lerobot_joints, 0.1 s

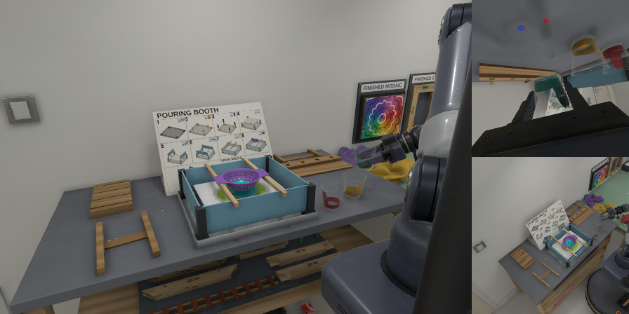R joints 50 48 90 64 74 37, 481 -207 102, 59 65 -48, -78 62 -11, 58. Torso joints 499. Base. Camera -238 467 443, 90 -28 -34, -31 -95 -4
{"j1.pos": 50.5, "j2.pos": 48.2, "j3.pos": 89.5, "j4.pos": 64.2, "j5.pos": 74.3, "j6.pos": 36.6, "grip.pos": 53, "t1.pos": 498.5, "forward.pos": 0.0, "left.pos": 0.0, "turn_left.pos": 0.0}

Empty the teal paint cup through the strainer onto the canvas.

{"j1.pos": 56.0, "j2.pos": 55.4, "j3.pos": 84.9, "j4.pos": 64.2, "j5.pos": 79.3, "j6.pos": 36.6, "grip.pos": 50, "t1.pos": 498.6, "forward.pos": 0.0, "left.pos": -0.2, "turn_left.pos": 0.0}
